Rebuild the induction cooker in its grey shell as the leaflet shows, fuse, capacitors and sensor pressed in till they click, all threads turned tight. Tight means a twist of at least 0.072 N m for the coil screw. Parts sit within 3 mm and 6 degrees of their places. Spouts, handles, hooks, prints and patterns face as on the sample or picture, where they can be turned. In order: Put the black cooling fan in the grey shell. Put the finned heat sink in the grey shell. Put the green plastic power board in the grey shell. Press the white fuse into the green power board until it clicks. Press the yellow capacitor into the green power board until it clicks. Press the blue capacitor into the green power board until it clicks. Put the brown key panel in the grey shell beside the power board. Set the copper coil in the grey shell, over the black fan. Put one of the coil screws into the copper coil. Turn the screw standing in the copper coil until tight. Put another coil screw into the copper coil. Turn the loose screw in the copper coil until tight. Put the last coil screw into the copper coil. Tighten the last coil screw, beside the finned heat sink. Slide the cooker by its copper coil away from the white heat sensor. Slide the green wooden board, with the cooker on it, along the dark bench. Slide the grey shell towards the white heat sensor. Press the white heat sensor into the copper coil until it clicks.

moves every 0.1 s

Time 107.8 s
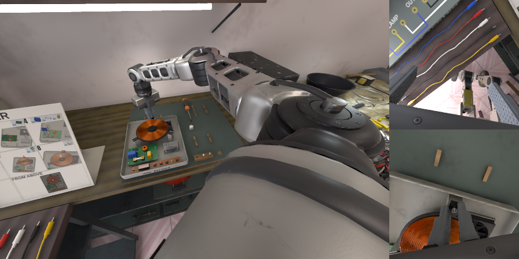C545 R444603378500600500570500572013e506531346 L382551228500600500561500579110e407487161 E448545

hold
R500500500500500500497
hold
R500500500500500500497
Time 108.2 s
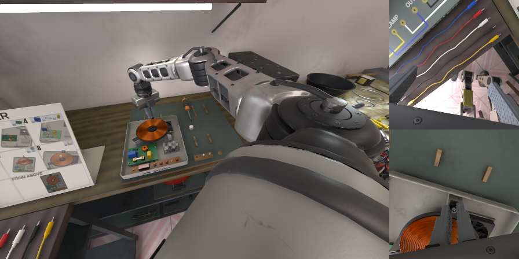C545 R444603378500600500569500572008e506531346 L382551228500600500561500579110e407487161 E448545

hold
R500500500500504500500
R500500500500524500500e499497500
R500500500500544500500
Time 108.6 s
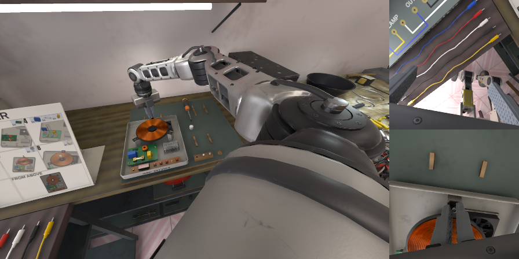C545 R444602378500600500585500553008e506530346 L382551228500600500561500579110e407487161 E448545

R500500500500553500500
R500500500500556500500e499496500
R501500500500556500500
R501500500500556500500
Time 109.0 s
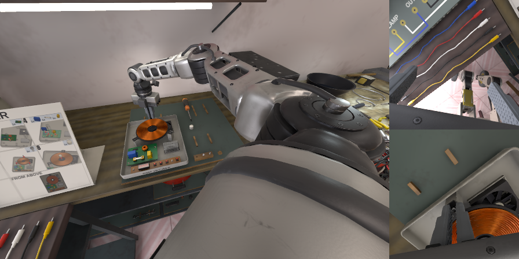C545 R444602378500600500596500472008e506529346 L382551228500600500561500579110e407487161 E448545

R501500500500556499500e499496499
R501500500500556499500
R501500500500556500500
R501500500500555500500
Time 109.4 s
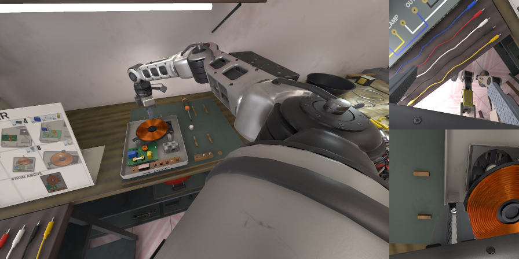C545 R444603378500600500543500410008e506528346 L382551228500600500561500579110e407487161 E448545

R501500500500555499500e499497500
R501500500500556499500
R501500500500556500500e498496499 Le500500501
R502500499500556500500
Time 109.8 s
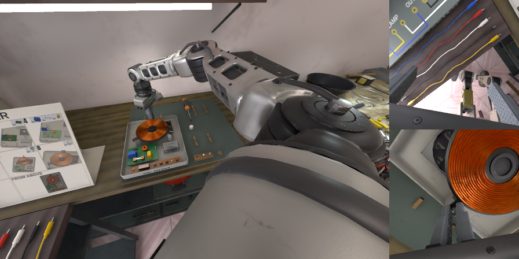C545 R444602378500600501461500408008e505527346 L382551228500600500561500579110e407487161 E448545

R501500499499556500500
R501500499499555499500e498497499 Le500500500
R501500499500555499500
R501500499500556500500
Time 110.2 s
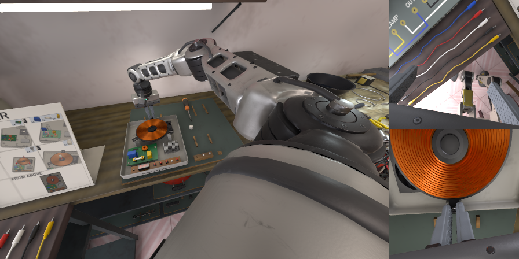C545 R444602378500600501405500468008e505526346 L382551228500600500561500579110e407487161 E448545

R501500499499556500500e499496499
R501500499499552500505
R501500499500532499500
R500500499500511500500
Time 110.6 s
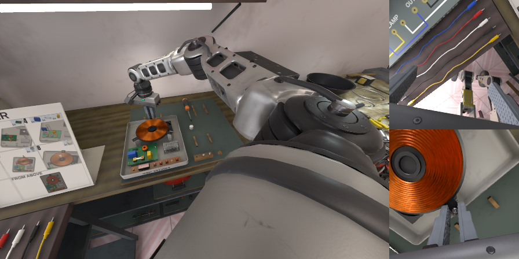C545 R444603378500600500403500526013e504525346 L382551228500600500561500579110e407487161 E448545

hold
R500499500500496500500
R500498500500476500500
R500498500500455500500
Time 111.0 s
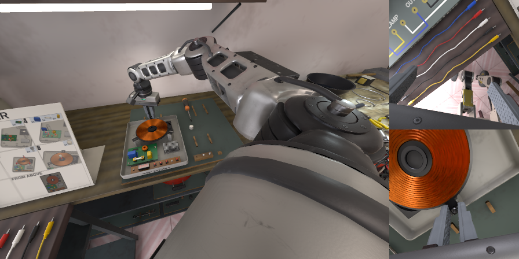C545 R444602378500600500400500503013e505525346 L382551228500600500561500579110e407487161 E448545

R500499500500446500500e500500500
R500500500500445500500
R500500500500445500500
R501500500500445500500
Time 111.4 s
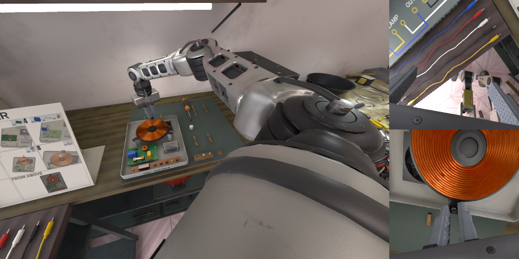C545 R444602378500600500431500428013e505526346 L382551228500600500561500579110e407487161 E448545

R500500500500444500500e501502500
R500500500500444500500
R500500500500444500500
R500500500500444500500e499502501
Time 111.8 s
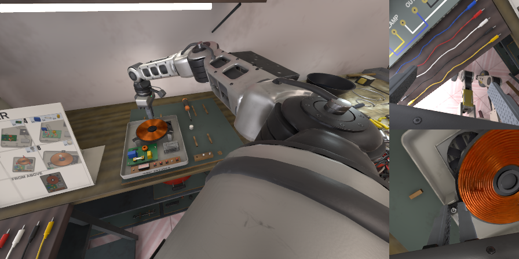C545 R444602378500600500508500400013e506528346 L382551228500600500561500579110e407487161 E448545

R500500500500445500500
R500500500500445500500
R500501500500444500500e500500500
R500500501500444500500
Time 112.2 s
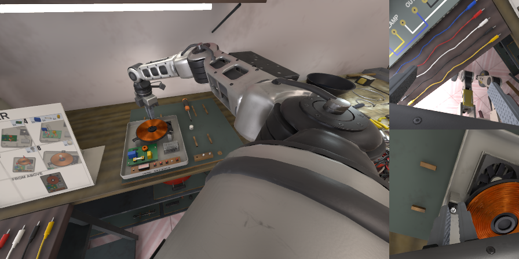C545 R444602378500600500580500440013e506528346 L382551228500600500561500579110e407487161 E448545

R500500500500444500500
R500500500500444500500
R500500500500445500500e500499500
R500501500500445500500
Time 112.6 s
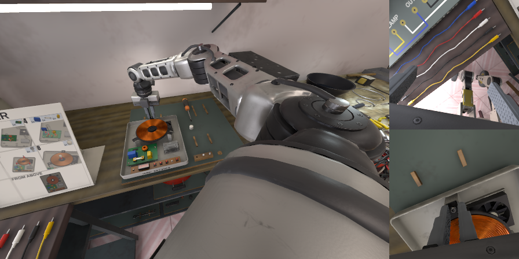C545 R444602378500600500598500519013e506529346 L382551228500600500561500579110e407487161 E448545

R500501500500444501500
R500502500500448500500
R500502500500468500500
R500501500500489500500
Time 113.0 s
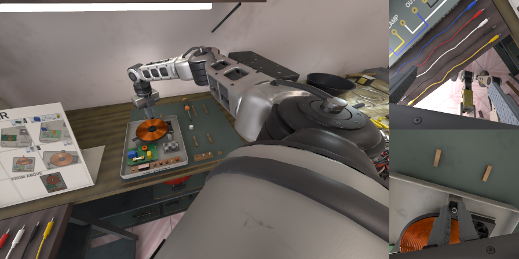C545 R444602378500600500570500572013e506531346 L382551228500600500561500579110e407487161 E448545

hold
R500500500500500500500
hold
R500500500500500500497
R500500500
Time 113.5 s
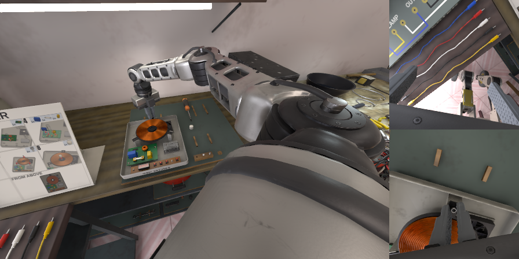C545 R444602378500600500569500572010e506531346 L382551228500600500561500579110e407487161 E448545

R500500500500500500497
hold
R500500500500504500500
R500500500500524500500e498496500
